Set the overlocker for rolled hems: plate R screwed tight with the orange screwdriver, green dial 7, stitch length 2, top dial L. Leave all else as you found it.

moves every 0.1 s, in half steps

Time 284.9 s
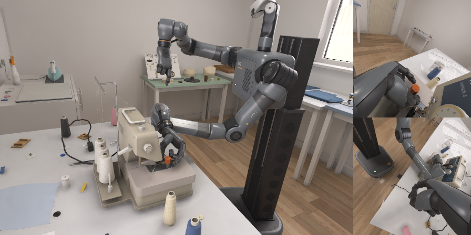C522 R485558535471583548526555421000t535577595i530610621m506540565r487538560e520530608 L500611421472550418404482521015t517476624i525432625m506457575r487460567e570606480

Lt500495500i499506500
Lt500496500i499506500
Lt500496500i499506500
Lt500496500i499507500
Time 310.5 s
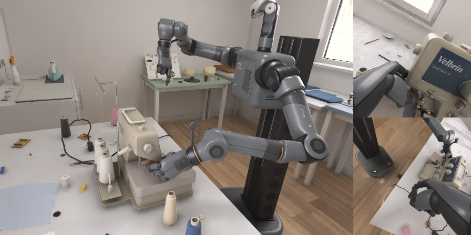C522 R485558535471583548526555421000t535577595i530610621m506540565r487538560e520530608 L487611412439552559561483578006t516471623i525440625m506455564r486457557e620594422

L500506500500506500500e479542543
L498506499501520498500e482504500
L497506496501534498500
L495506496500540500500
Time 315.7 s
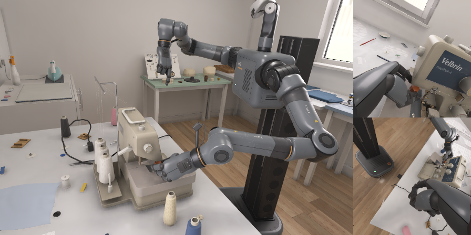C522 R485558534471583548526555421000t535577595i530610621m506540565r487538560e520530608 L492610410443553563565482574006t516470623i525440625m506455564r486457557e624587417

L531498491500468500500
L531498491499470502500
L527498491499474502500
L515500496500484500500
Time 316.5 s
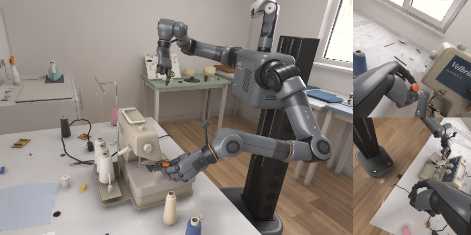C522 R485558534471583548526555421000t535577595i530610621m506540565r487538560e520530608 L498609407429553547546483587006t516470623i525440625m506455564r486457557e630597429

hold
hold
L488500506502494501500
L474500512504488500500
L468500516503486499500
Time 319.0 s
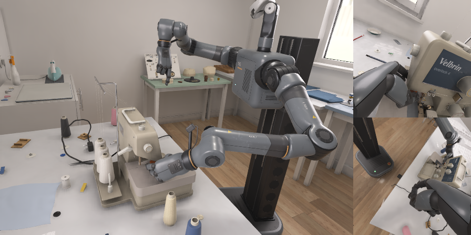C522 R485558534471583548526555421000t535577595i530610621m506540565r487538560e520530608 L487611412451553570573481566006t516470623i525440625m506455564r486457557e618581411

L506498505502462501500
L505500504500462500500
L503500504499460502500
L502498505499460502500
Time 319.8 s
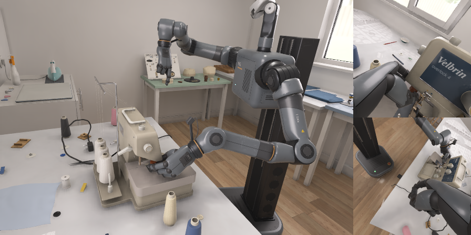C522 R485558535471583548526555421000t535577595i530610621m506540565r487538560e520530608 L487611412425552541536481591006t516470623i525440625m506455564r486457557e620602432

L497506496500534500500
L495506496500540500500
L495506496501540498500
L496506494499540497500
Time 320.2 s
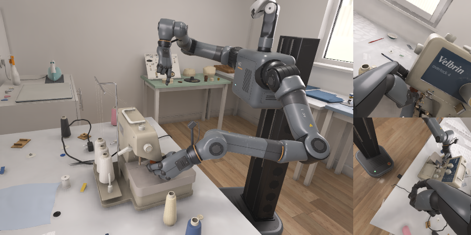C522 R485558535471583548526555421000t535577595i530610621m506540565r487538560e520530608 L487611413435551556556481581006t517470623i525440625m506455564r486457557e621590418

L496506494499542497500
L496506494501542498500
L496504494500538500500
L497498496500522500500
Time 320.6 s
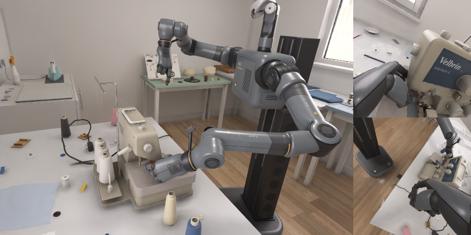C522 R485558535471583548526555421000t535577595i530610621m506540565r487538560e520530608 L487611412457551574579481559006t517471623i525440625m506455564r486457557e616576408

L501494498498504499500
L503496499498482499500
L505496503500468500500
L505496507500464500500
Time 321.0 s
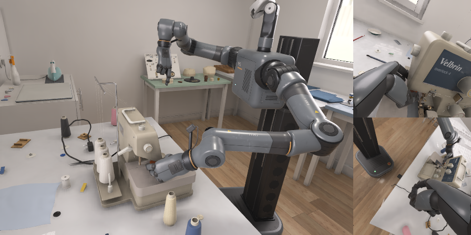C522 R485558534471583548526555421000t535577595i530610621m506540565r487538560e520530608 L487611412451552570573481566006t516470623i525440625m506455564r486457557e619575408

L504496506500462500500
L505500504500460500500
L503500504499460502500
L503500504499460502500
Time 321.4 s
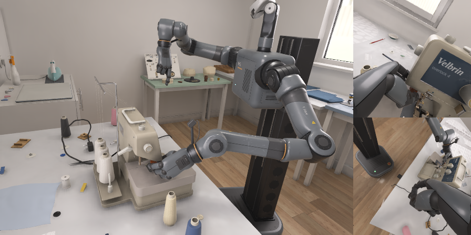C522 R485558534471583548526555421000t535577595i530610621m506540565r487538560e520530608 L487610412433552553552481584006t516470623i525440625m506455564r486457557e622590419

L502500505500462500500
L502506505500476500500
L499510502500494500500
L496508498500516500500
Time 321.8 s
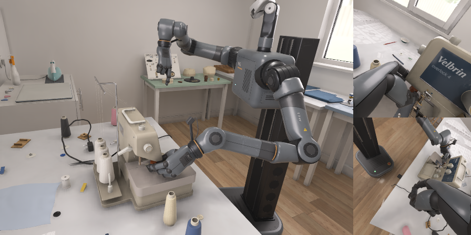C522 R485558534471583548526555421000t535577595i530610621m506540565r487538560e520530608 L487611412425552541536481591006t516470623i525440625m506455564r486457557e621599428

L497506496500530500500
L497506496500524500500
L499504497
hold
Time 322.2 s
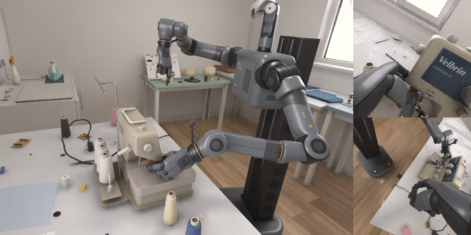C522 R485558534471583548526555421000t535577595i530610621m506540565r487538560e520530608 L487611412431551551549481585006t517470623i525440625m506455564r486457557e622593421

hold
L498506499500518500500
L497506496500534500500
L495506496501540498500
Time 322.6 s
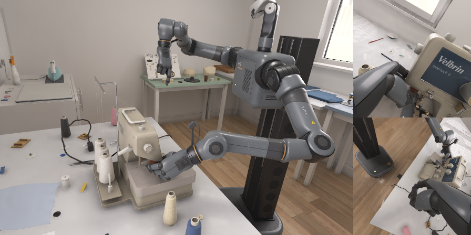C522 R485558535471583548526555421000t535577595i530610621m506540565r487538560e520530608 L487611413437551559559482579006t516470623i525440625m506455564r486457557e622586415

L496506494499540497500
L495506491499540497500e465420452
L496504494499538497500e463468480
L498498499500524500500
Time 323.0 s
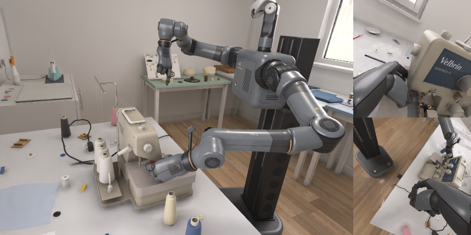C522 R485558535471583548526555421000t535577595i530610621m506540565r487538560e520530608 L487611412457552574578481559006t517471623i525440625m506455564r486457557e616571405

L500494500500504500500
L503494499500484500500
L504496502498470499500
L505496507500462500500
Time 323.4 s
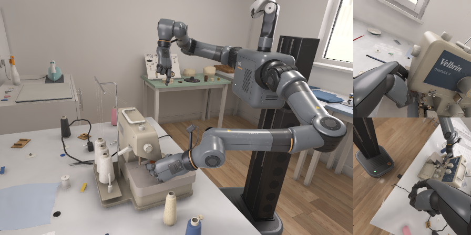C522 R485558534471583548526555421000t535577595i530610621m506540565r487538560e520530608 L487611412453552572575481563006t516470623i525440625m506455564r486457557e618570405

L505498509502460501500
L505498504499460502500
L504498502499460502500
L503500504500460500500
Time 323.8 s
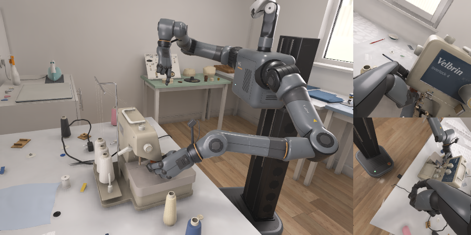C522 R485558534471583548526555421000t535577595i530610621m506540565r487538560e520530608 L487610412433552553551481584006t516470623i525440625m506455564r486457557e623588417

L503502504500464500500
L501504503499478502500
L499508502499494502500
L496508498500514500500
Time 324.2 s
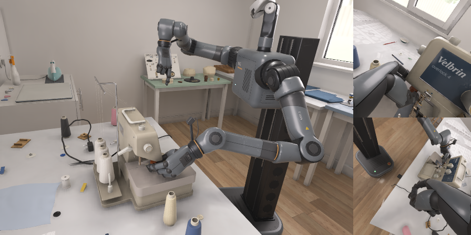C522 R485558534471583548526555421000t535577595i530610621m506540565r487538560e520530608 L487611412425552541537482591006t516470623i525440625m506455564r486457557e622597426

L497506496501532498500
L495506496501540498500
L495506496500540500500
L495506496500540500500
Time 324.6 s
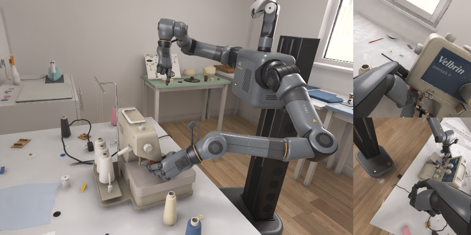C522 R485558535471583548526555421000t535577595i530610621m506540565r487538560e520530608 L487611413437551559559481579006t517470623i525440625m506455564r486457557e622583413

L498506495501540498500
L497506492499536497500e463398449
L497506492499534497500e466458479
L497500496500526500500
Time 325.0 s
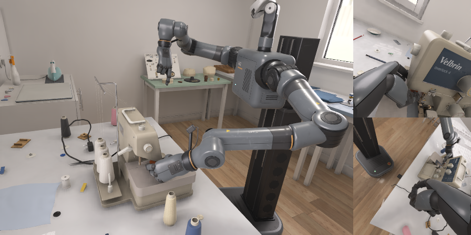C522 R485558535471583548526555421000t535577595i530610621m506540565r487538560e520530608 L487611412455552573577481561007t518471623i525440625m506455564r486457557e615565403

L500496500500512500500t502477492
L501494498498494499500
L503494499498480499500
L504496506500472500500e522504504
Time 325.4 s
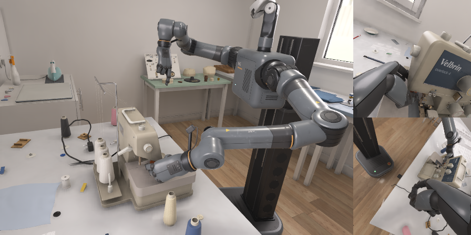C522 R485558534471583548526555421000t535577595i530610621m506540565r487538560e520530608 L487611411454552572576481562006t514470623i525440625m506455564r486457557e616563402

L506498512502468501500t507478493e536570531
L504498506502462501500
L504500500500460500500
L504500502499460502500
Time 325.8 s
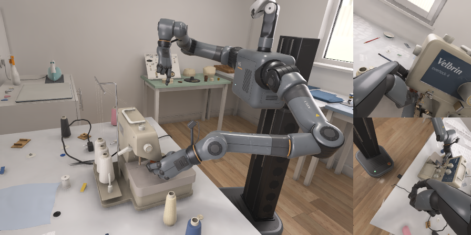C522 R485558534471583548526555421000t535577595i530610621m506540565r487538560e520530608 L487610412437552558558481579006t515470623i525440625m506455564r486457557e622581412

L503500504499460502500
L503500504500462500500
L501504503500476500500
L499510502500494500500
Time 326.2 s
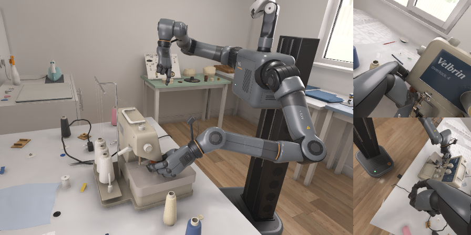C522 R485558535471583548526555421000t535577595i530610621m506540565r487538560e520530608 L487610412425552541536481591006t515470623i525440625m506455564r486457557e622596425

L498508499500516500500
L497506496500532500500
L495506496500540500500t507477492i498524489e503414426
L495506496501542498500
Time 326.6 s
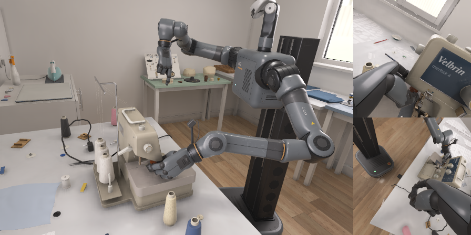C522 R485558535471583548526555421000t535577595i530610621m506540565r487538560e520530608 L487611413433551554553481583006t516470623i525440625m506455564r486457557e622586416

L498506495499540497500
L497506496499538497500
L496506494501534498500e456388452
L498504490498528499500e467440477
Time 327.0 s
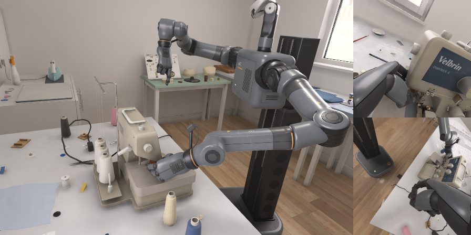C522 R485558535471583548526555421000t535577595i530610621m506540565r487538560e520530608 L487611413451551570573481565006t517471623i525440625m506455564r486457557e616562402

L499504493498526499500
L500498500
L500494500501504498500
L501494498500490500500
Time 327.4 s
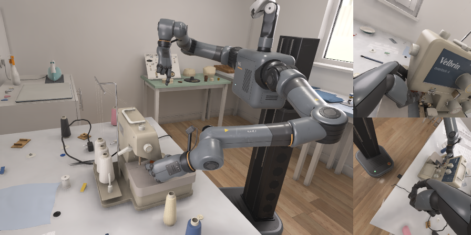C522 R485558534471583548526555421000t535577595i530610621m506540565r487538560e520530608 L487611412459552575580481557006t517471623i525440625m506455564r486457557e614561402

L503496499500480500500e512470494
L505498507500474500500e525516508
L504498511500470500500e542590533
L505498504499466502500
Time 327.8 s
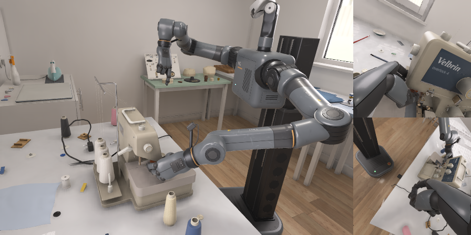C522 R485558535471583548526555421000t535577595i530610621m506540565r487538560e520530608 L487610413447552567569481570006t517471623i525440625m506455564r486457557e619565404

L504498497499474502500
hold
L498498499
hold
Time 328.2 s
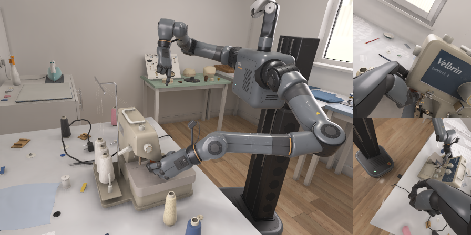C522 R485558534471583548526555421000t535577595i530610621m506540565r487538560e520530608 L487610412439552560560481577006t517471623i525440625m506455564r486457557e622576409

hold
Le501522512
Le500546527
Le498556537
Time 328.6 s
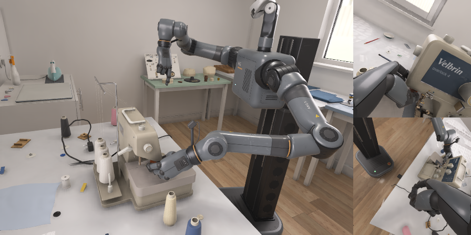C522 R485558534471583548526555421000t535577595i530610621m506540565r487538560e520530608 L487610412439552560561481577006t517471623i525440625m506455564r486457557e622581412

Lt504477492e493558541
Le490560544
Le485558548
Le481556553
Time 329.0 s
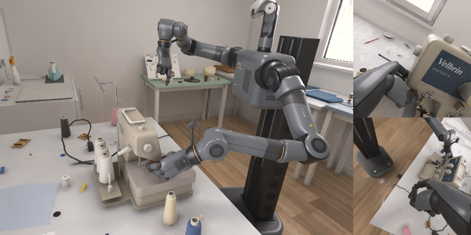C522 R485558534471583548526555421000t535577595i530610621m506540565r487538560e520530608 L487610412439552560561481577006t515470623i525440625m506455564r486457557e620593421

L501500503500490500500e485550555
L502500505500474500500e491548560
L504500506500464500500
L504500506500462500500
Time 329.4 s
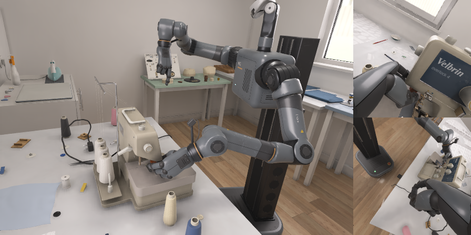C522 R485558534471583548526555421000t535577595i530610621m506540565r487538560e520530608 L487610412431552550548481586006t515470623i525440625m506455564r486457557e618604434

L502504505500470500500
L501508503
L498508499500508500500
L497506496500526500500
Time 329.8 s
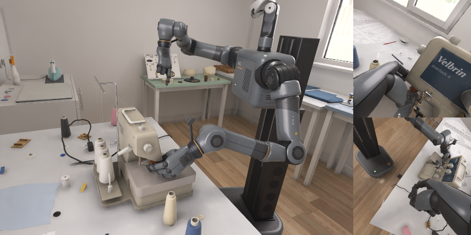C522 R485558535471583548526555421000t535577595i530610621m506540565r487538560e520530608 L487611412426552542539481590006t515470623i525440625m506455564r486457557e616607440

L495506496500538500500t507477493
L496506494501542498500
L496506494501540498500
L497506496501540498500
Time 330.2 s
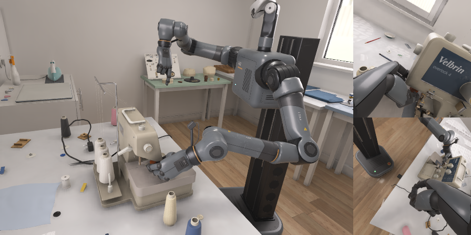C522 R485558534471583548526555421000t535577595i530610621m506540565r487538560e520530608 L487611412440552561562481576006t517471624i525440625m506455564r486457557e618597425

L497506496500540500500
L495506496500542500500
L497500496501530498500
L498494499501512498500
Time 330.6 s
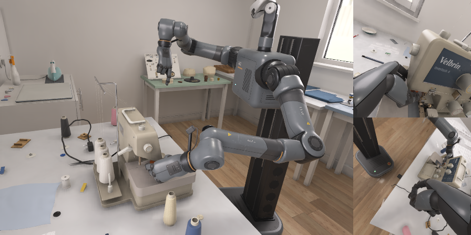C522 R485558535471583548526555421000t535577595i530610621m506540565r487538560e520530608 L487611412459552575580481557007t517471624i525441625m506455564r486457557e613589416

L502494501500490500500
L505496503500474500500
L507498503500464500500
L505496504500462500500
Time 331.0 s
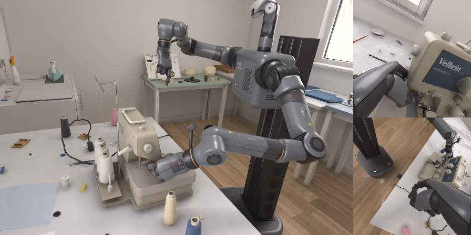C522 R485558534471583548526555421000t535577595i530610621m506540565r487538560e520530608 L487610412448552568570481569007t517471624i525441625m506455564r486457557e618591419

L504498506500462500500
L502500505500460500500
L503500504499460502500
L505500504499462502500
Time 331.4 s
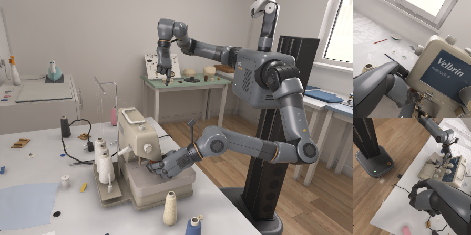C522 R485558534471583548526555421000t535577595i530610621m506540565r487538560e520530608 L487610412431552550548481586007t517471624i525441625m506455564r486457557e619601431

L502504505500472500500
L499508502500486500500
L497508501500506500500
L496506498500526500500
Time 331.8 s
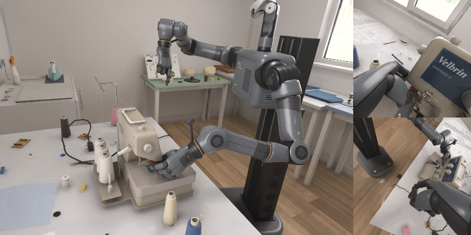C522 R485558534471583548526555421000t535577595i530610621m506540565r487538560e520530608 L487611412425551542538481590006t516470624i525440625m506455564r486457557e618605437

L495506496500538500500
L495506497500542500500
L495506497499542497500
L495504496499540497500
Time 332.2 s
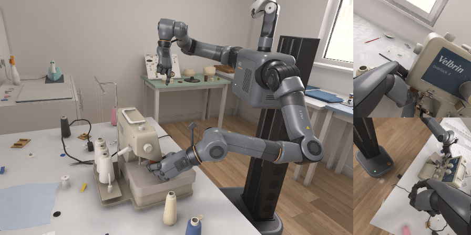C522 R485558534471583548526555421000t535577595i530610621m506540565r487538560e520530608 L487611413440552561562482576006t517471624i525440625m506455564r486457557e619594422

L496506494501540498500
L496506494501540498500
L497500496500530500500
L499496497
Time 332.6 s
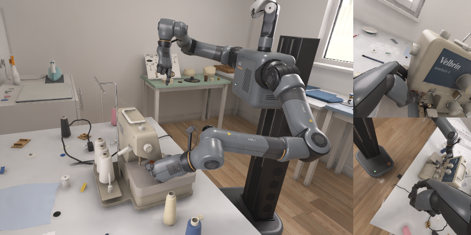C522 R485558535471583548526555421000t535577595i530610621m506540565r487538560e520530608 L487611412458552575580481557007t517471624i525440625m506455564r486457557e615585413

L506494496500494500500
L516492494498480499500
L523494493500472500500
L529496492500470500500
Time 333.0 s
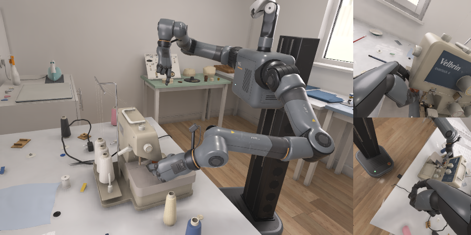C522 R485558535471583548526555421000t535577595i530610621m506540565r487538560e520530608 L489610411450552569573481566006t517471624i525440625m506455564r486457557e620586415

L531500491500468500500
L530500492500466500500
L530498492500466500500
L531496491500468500500
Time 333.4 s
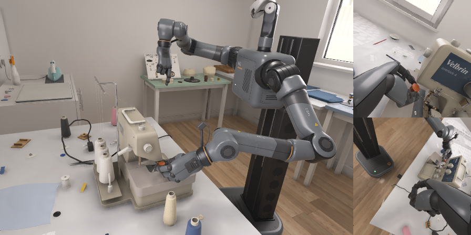C522 R485558534471583548526555421000t535577595i530610621m506540565r487538560e520530608 L495610408435552555554481582006t517471624i525440625m506455564r486457557e628593424

L523496493500476500500
Lt504476492i498523490
hold
L500502500
